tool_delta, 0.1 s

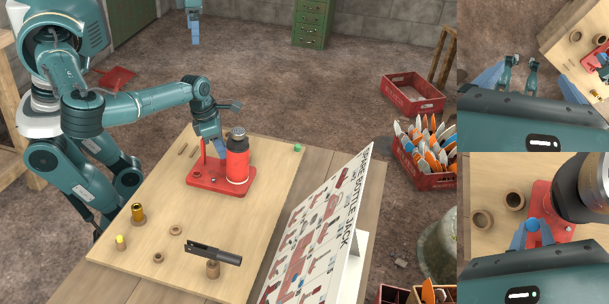R -14 754 983, 32 95 2, 6 0 -100, 26. L -104 542 1285, 0 100 0, 17 0 -99, 110. Base. Camera 828, 0 61 79, 100 0 0

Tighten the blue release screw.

R500500500497500509474 L500500500 B500500500
